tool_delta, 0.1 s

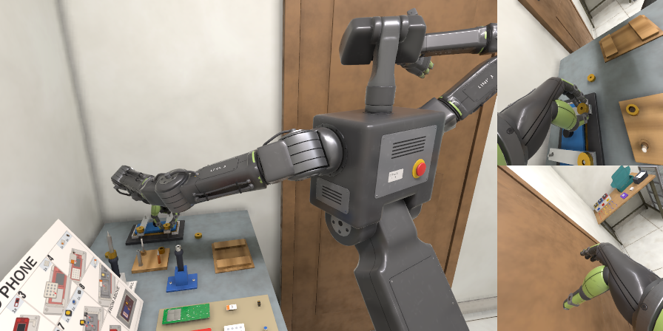R 547 -8 1074, 7 14 99, 97 20 -10, 96, tips 15 -12 123, 21 106 124, 4 106 125, -13 107 122, -28 104 102. L -302 517 915, 1 100 1, -88 1 -47, 18, tips 15 -30 124, 24 -62 125, 6 -63 125, -10 -43 56, -22 -42 51. Base. Camera 578, -1 32 95, 100 2 0

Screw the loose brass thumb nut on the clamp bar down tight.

R500501501500500500500 L499500500499500483485t501493498i500503499m500502499r500500500l500500500 B500500500
